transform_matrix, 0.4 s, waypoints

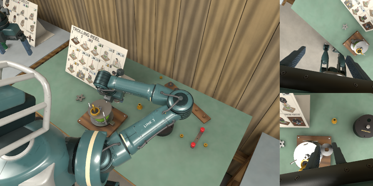R 398 -204 191, 33 -10 -94, -27 -96 1, 32. L 438 208 415, 0 0 -100, 0 -100 0, 110. Base. Camera -223 -403 990, 64 9 -77, 11 -99 -3
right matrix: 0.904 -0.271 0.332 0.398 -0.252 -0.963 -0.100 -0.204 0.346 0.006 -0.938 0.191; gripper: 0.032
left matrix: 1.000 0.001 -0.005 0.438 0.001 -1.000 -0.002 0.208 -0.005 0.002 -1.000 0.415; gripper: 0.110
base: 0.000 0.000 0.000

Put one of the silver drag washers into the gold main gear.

right matrix: 0.887 -0.326 0.326 0.372 -0.306 -0.945 -0.112 -0.095 0.345 0.000 -0.939 0.195; gripper: 0.023
left matrix: 1.000 0.001 -0.005 0.438 0.001 -1.000 -0.003 0.208 -0.005 0.003 -1.000 0.415
